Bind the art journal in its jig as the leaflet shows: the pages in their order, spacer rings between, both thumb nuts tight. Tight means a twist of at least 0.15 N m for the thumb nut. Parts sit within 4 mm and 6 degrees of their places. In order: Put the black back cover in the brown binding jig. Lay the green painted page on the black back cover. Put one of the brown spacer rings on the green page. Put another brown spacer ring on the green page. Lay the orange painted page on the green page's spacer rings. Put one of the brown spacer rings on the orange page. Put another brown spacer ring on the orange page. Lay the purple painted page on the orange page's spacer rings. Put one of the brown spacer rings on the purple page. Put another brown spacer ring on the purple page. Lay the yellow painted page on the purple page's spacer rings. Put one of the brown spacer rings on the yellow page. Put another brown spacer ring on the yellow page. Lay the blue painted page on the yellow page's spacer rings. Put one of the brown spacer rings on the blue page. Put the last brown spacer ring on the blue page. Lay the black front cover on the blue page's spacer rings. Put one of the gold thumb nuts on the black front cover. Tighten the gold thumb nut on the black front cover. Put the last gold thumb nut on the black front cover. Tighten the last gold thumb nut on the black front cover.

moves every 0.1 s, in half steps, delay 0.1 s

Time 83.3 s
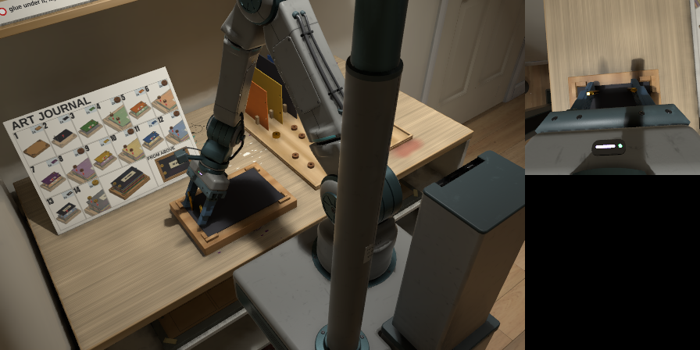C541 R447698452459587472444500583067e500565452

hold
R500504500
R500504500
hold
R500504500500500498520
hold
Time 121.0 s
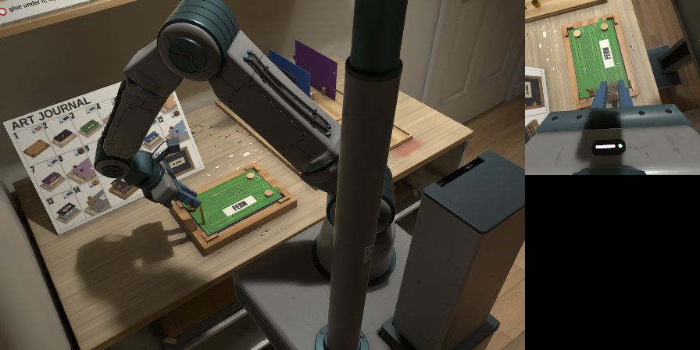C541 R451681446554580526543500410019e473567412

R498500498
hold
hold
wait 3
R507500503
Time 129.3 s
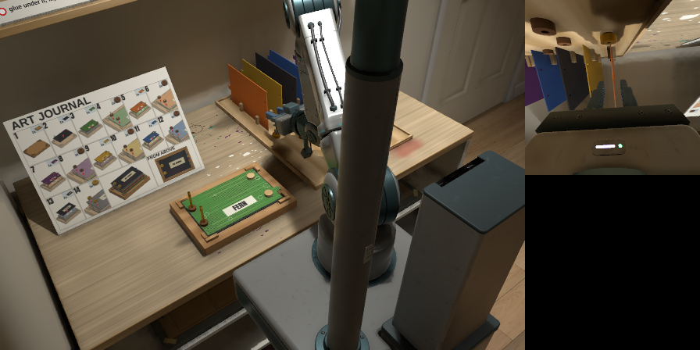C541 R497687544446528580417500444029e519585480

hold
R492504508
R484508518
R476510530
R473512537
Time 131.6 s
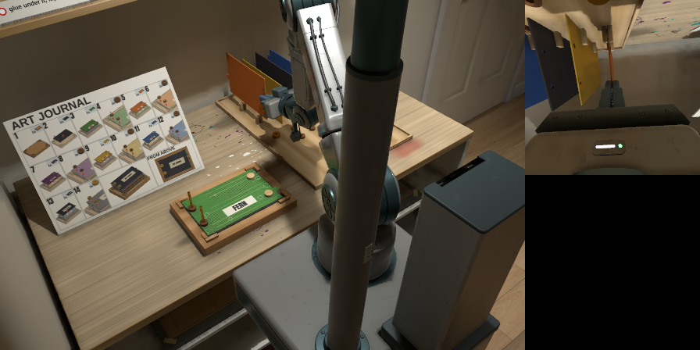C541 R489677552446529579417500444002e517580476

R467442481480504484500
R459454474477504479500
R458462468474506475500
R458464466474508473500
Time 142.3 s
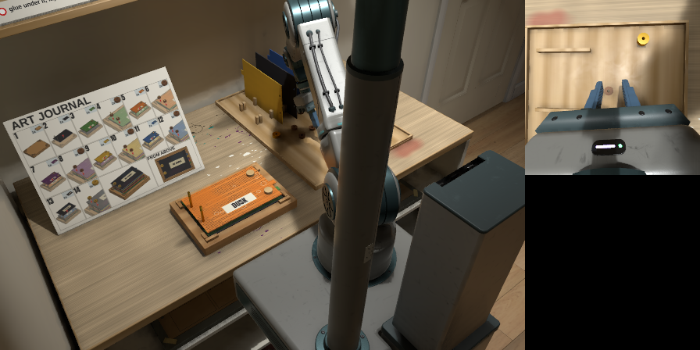C541 R537698534533587463423502436035e519594486

R503500505500500500500
R500500502
hold
hold
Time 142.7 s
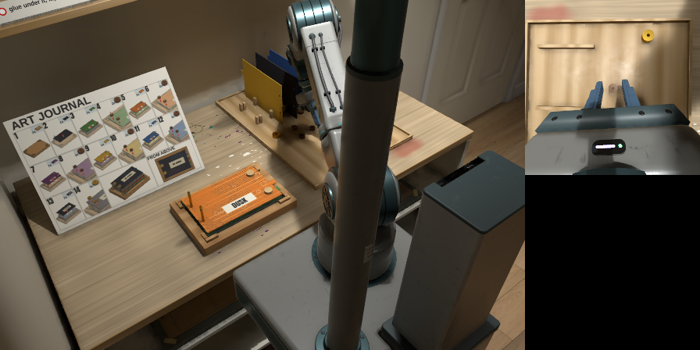C541 R537699536532587462423500436035e521596487

hold
R500506500
R500514500
R500526500
R500532502
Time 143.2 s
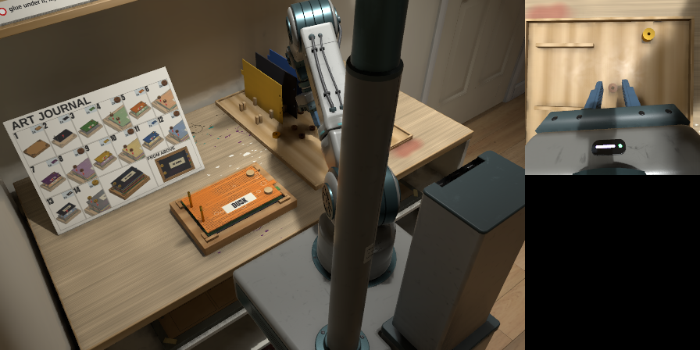C541 R537700536532587462424500436035e520597487

R502526502
R502514500
R500506498
hold
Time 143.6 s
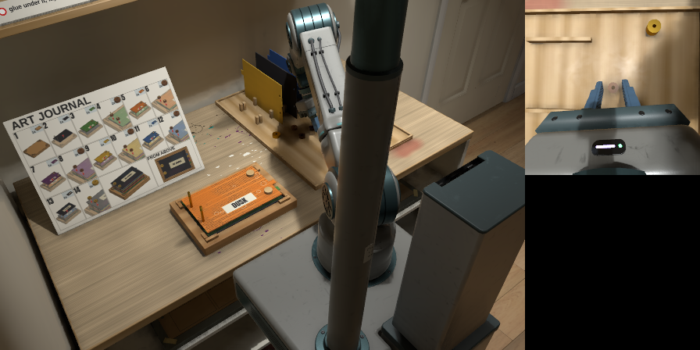C541 R538705536532587462424500436035e520601489

hold
R500498500500500500466
hold
hold
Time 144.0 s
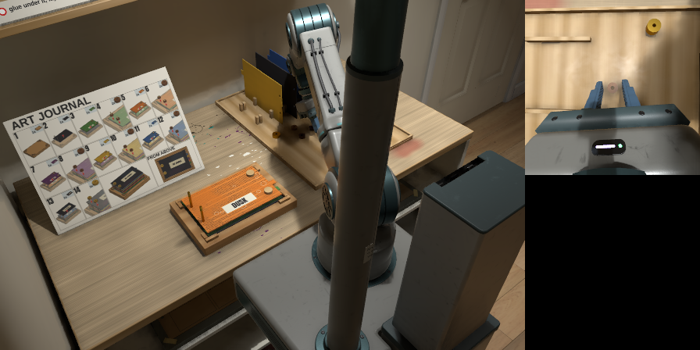C541 R537706536532587462424500436035e520601489

hold
hold
hold
R498496498
R495490495
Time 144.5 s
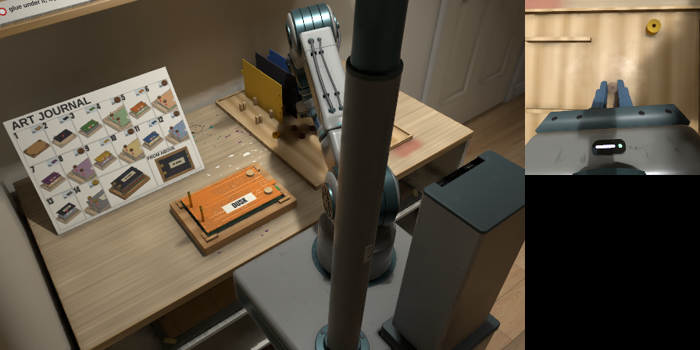C541 R537705536532587462424500436018e520601489

R482480485500498500500
R465474473
R443470457498496498500
R428470444497494497500
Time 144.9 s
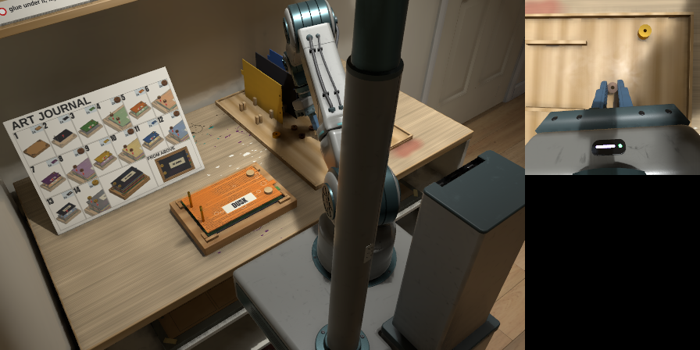C541 R535703534532587462424500435018e518596486

R418470436497492497500
R415470433498494498500
R415472433498494498500
R413474433498494498500
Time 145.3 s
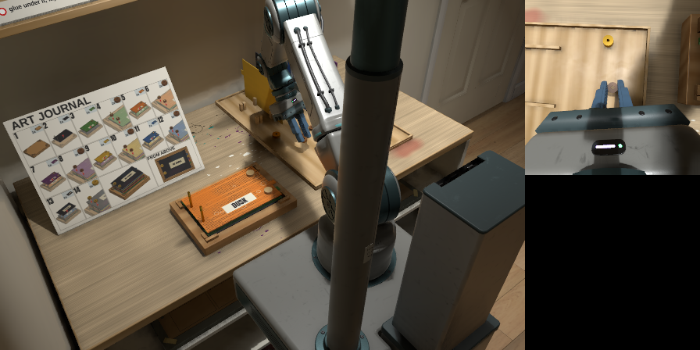C541 R517696520536586463427501431018e509586478

R413474433498494498500
R413472433495494497500
R413472433495492497500
R413476433498492498500
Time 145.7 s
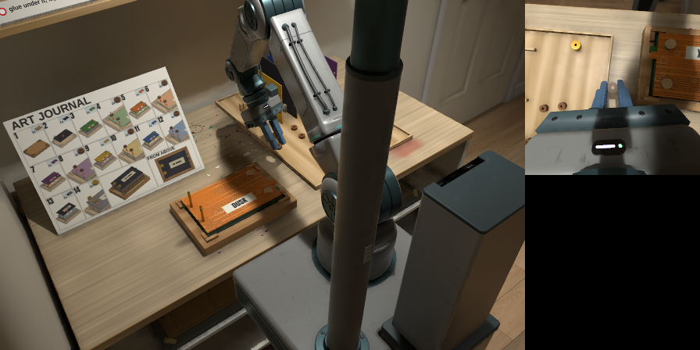C541 R499690506539584463431501428018e500580469

R415480433498494498500
R413482433498494498500
R411486432498494498500
R411488432497494497500
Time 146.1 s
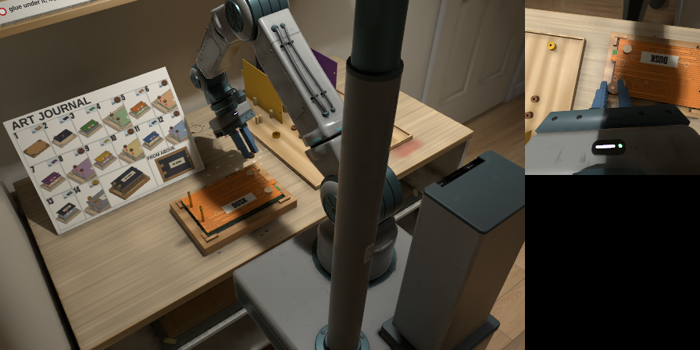C541 R480685491542583464435500424018e492576460

R413488431497494497500
R413490431498494498500
R411490432498492498500
R416490435498492498500
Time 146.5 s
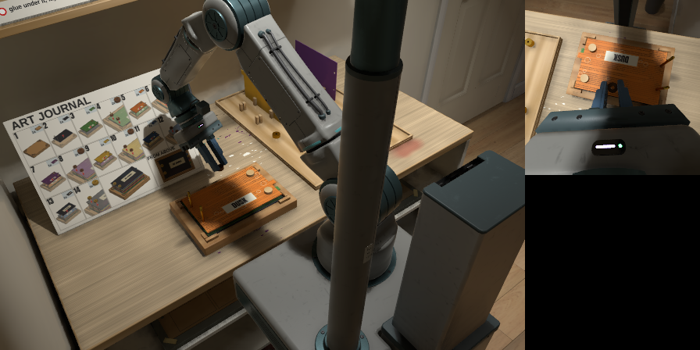C541 R461683477546582465438500421018e484577453

R423492441498494498500
R438492450
R458496466498498500500
R476498483
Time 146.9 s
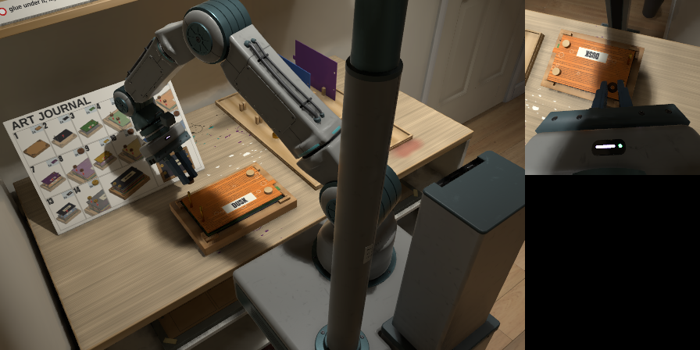C541 R446681465548581466442500419018e476580448

R490498494
R498500498500500500500
hold
hold
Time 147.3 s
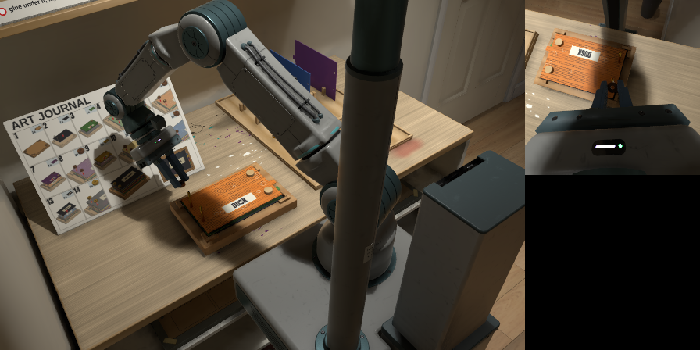C541 R441681462548581466443500418018e474581447

hold
R502498500
hold
hold
R500500500
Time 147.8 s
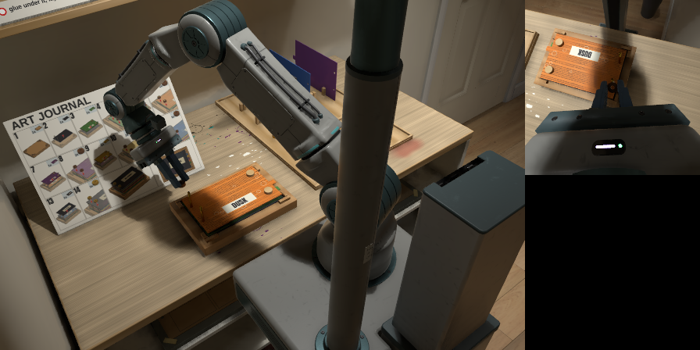C541 R442681462548581466443500418018e474580447

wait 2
R505502497
R511504493
R516508488
R520510487
R514512491
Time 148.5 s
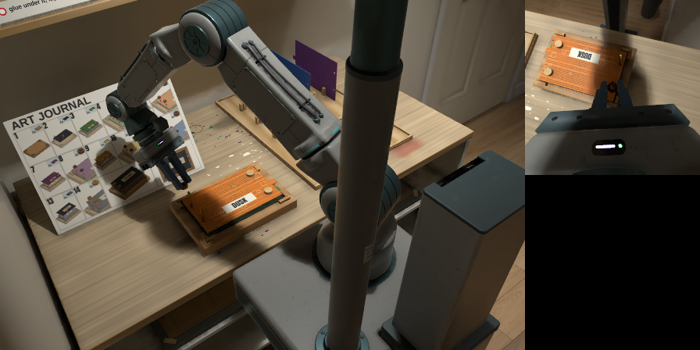C541 R444682460548581466443500418018e475579446

R507514496
R502516500
R500516500
R500516500
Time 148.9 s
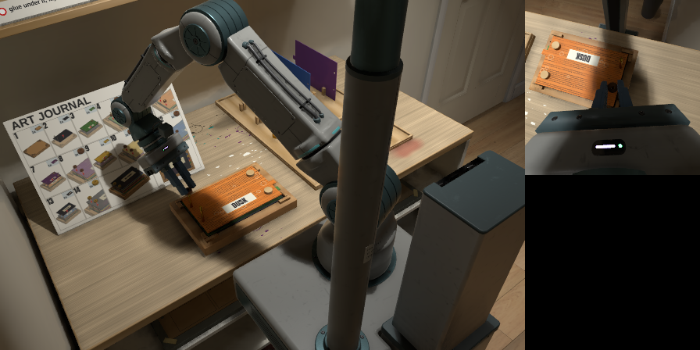C541 R445684459548581466443500418018e475580447

R500516502
R500512500
R498508498
R500506498
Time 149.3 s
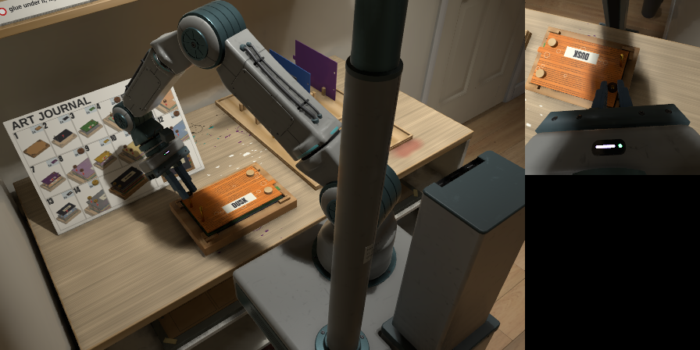C541 R446688459548580466443500418018e474581447

R500506500
hold
hold
hold
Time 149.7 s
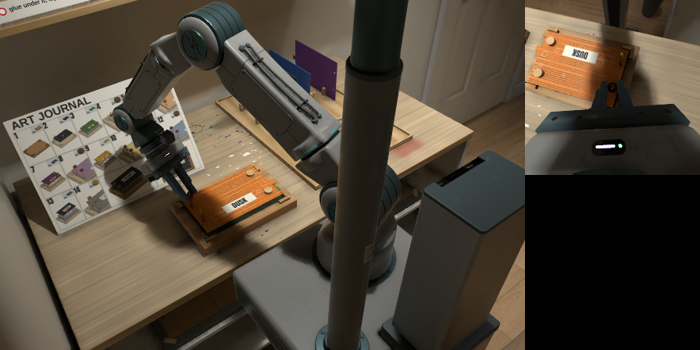C541 R445689459548581466443500418018e473582448

R502514500
R502530500
R500536500
R498532500500500500515
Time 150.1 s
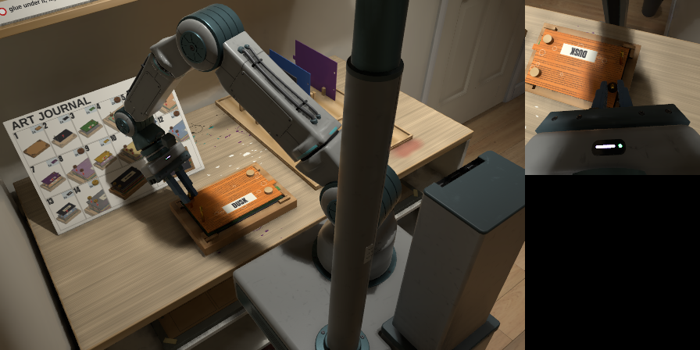C541 R446692459548580466443500418018e472584448

R500520500500500500512
hold
hold
hold
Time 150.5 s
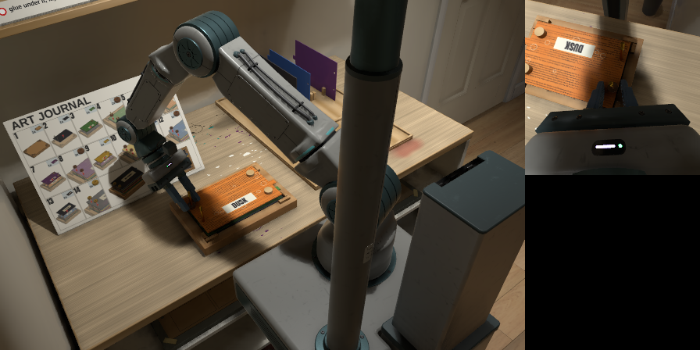C541 R445696459549580466443500418030e471586449

hold
R500484500
R500462500
R502432502
R505414505500502500500
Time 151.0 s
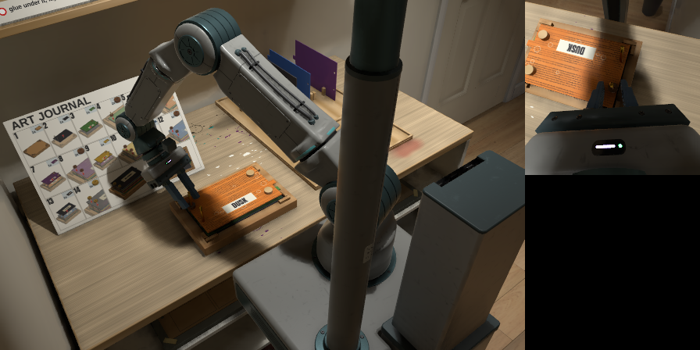C541 R445693459548580466443500418030e472584448

R518428516502512500500
R532458532502522500504
R543486546502530500500
R548500551502536500500
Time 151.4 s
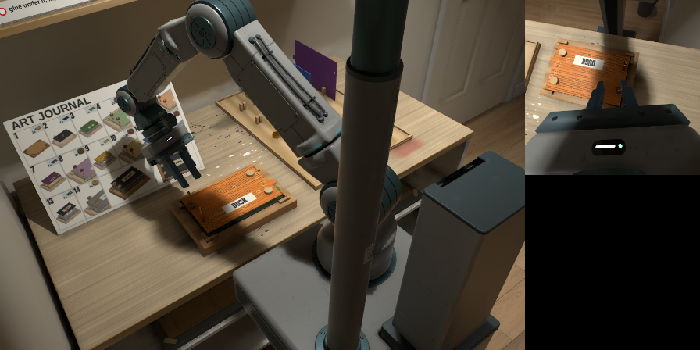C541 R449679462545581463436501423032e479576447

R553506552502538500500
R553510554502538500500
R551510554502538500500
R549512555502538500500
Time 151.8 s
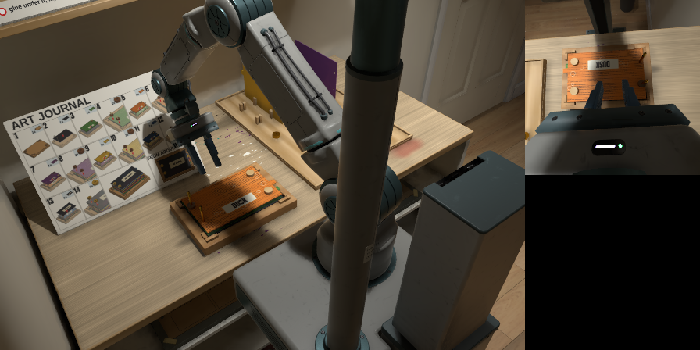C541 R458679472536582454420501440034e487574454

R551510554502536500500
R551510554502536502500
R551510556504538501500
R550510557504538499500
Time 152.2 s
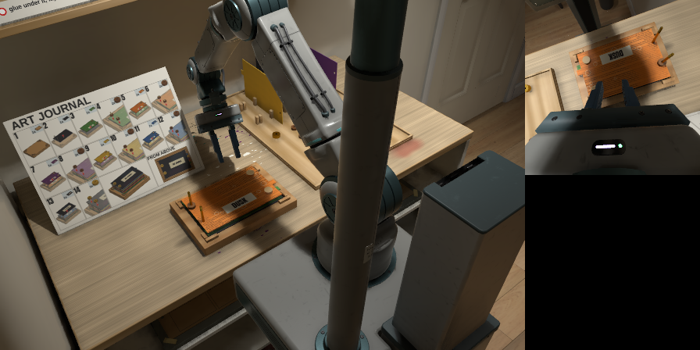C541 R469682484522582447407502464034e494575461

R550510557504538499500
R550510557502538500500
R551510556502538500500
R550512557502536502500
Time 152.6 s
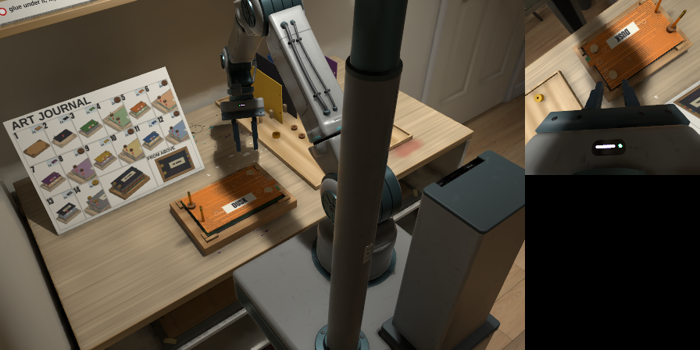C541 R481684497505584445400503496034e501577467

R550510559504536501500
R552510558504538499500
R550510559504538499500
R550512559502538500500
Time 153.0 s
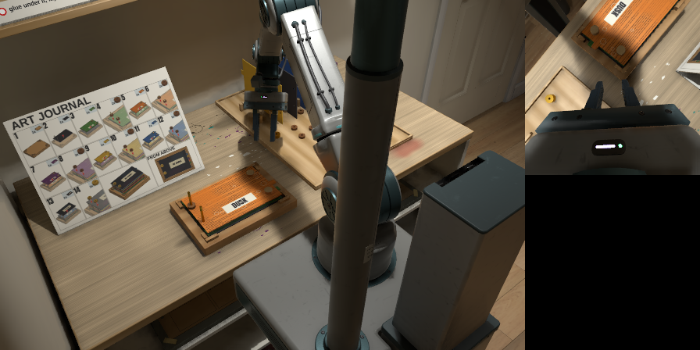C541 R491686508492584447402502519034e509580474

R550512559502538502500
R552516560504538501500
R552522560504538499500
R550530559502536500500
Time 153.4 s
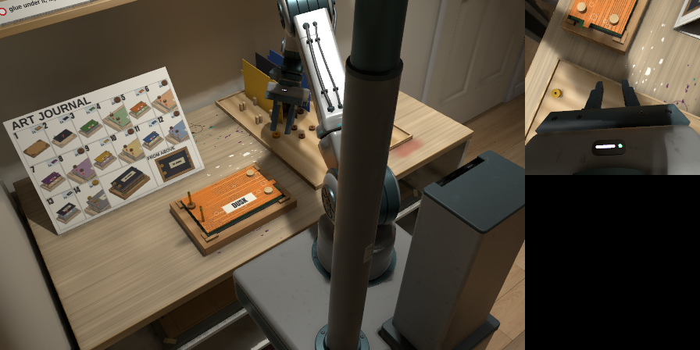C541 R503689522476586454413501549034e517585480

R550536559502536500500
R550538557504536499500
R537530545504528501500
R523520530502518502500
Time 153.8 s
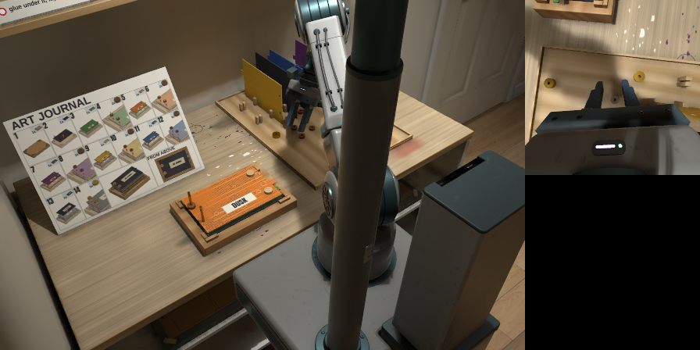C541 R514696535465586464429501571034e525593486

R511510514
hold
hold
hold
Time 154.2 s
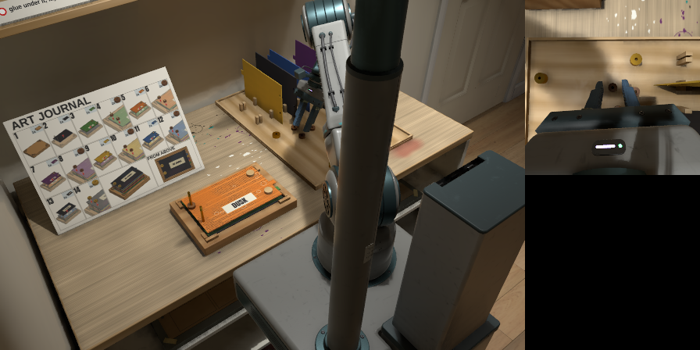C541 R517699539462586467435500576034e528596488

hold
R500506498
R500514498500502500500
R500526498
R500532498
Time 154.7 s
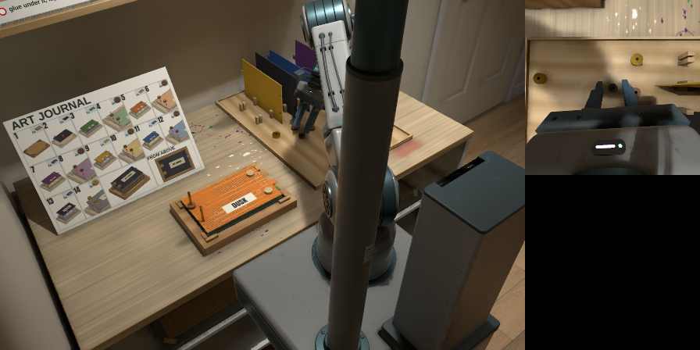C541 R517700538461586467435500576034e528597488

R500526500
R500514500
hold
hold
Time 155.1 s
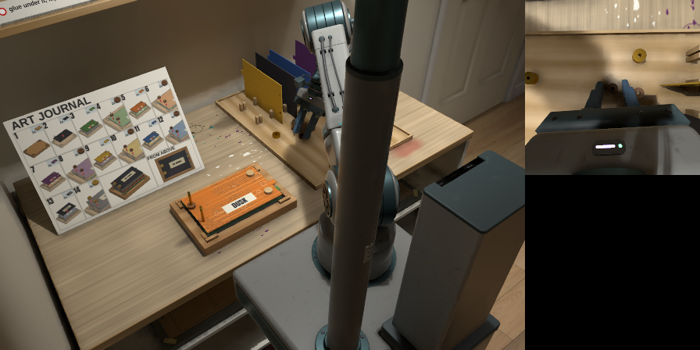C541 R517705538461586468436500577034e528600490

R500500500500500500466
hold
hold
hold
